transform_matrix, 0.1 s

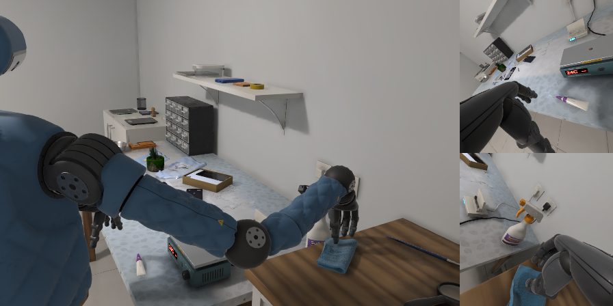R 477 -715 183, -1 -5 -100, 97 -23 0, 32, tips 17 23 123, 26 71 124, 6 71 125, -15 71 121. L 357 -58 125, 0 0 -100, -100 0 0, 96, tips 17 13 122, 29 -106 123, 6 -107 125, -18 -107 121. Camera -490 -667 692, 92 26 -30, 28 -96 3
right matrix: 0.231 0.973 -0.011 0.477 0.971 -0.231 -0.054 -0.715 -0.055 0.002 -0.999 0.183; gripper: 0.032; thumb: 0.017 0.023 0.123; index: 0.026 0.071 0.124; middle: 0.006 0.071 0.125; ring: -0.015 0.071 0.121
left matrix: 0.001 -1.000 -0.002 0.357 -1.000 -0.001 0.002 -0.058 -0.002 0.002 -1.000 0.125; gripper: 0.096; thumb: 0.017 0.013 0.122; index: 0.029 -0.106 0.123; middle: 0.006 -0.107 0.125; ring: -0.018 -0.107 0.121

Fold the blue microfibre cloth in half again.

right matrix: 0.227 0.974 -0.005 0.477 0.972 -0.227 -0.054 -0.714 -0.053 0.008 -0.999 0.175; thumb: 0.017 0.022 0.123
left matrix: 0.000 -1.000 -0.001 0.358 -1.000 0.000 0.001 -0.058 -0.001 0.001 -1.000 0.125
